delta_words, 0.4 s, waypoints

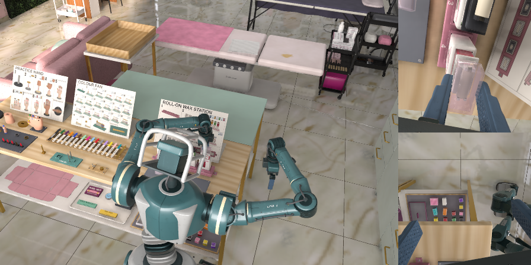R 379 1224 1174, 2 100 0, -9 0 -100, 110. L 84 1297 1451, 9 99 10, 32 -13 94, 30. Base. Camera 1466, 2 63 77, 100 -4 0

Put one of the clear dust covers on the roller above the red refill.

R right 0 L right 1 down 8 away 2 tipnear 5 tipleft 4 close 10 B500500500
